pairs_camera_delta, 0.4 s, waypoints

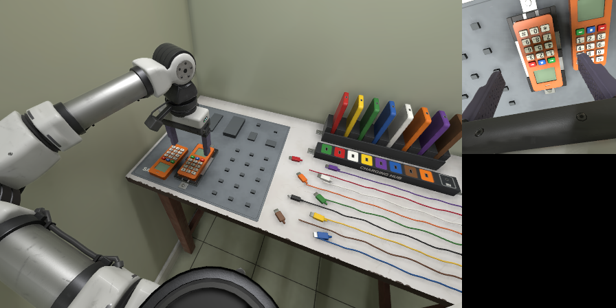R -111 -23 580, 0 68 74, -92 -28 26, 90. Base. Camera 514, 0 -68 -74

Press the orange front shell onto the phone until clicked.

position x=-1 y=-3 z=-7 rotation rx=-0.1 ry=+0.0 rz=+0.0 | base forward=+0 left=+0 turn_left=+0.0
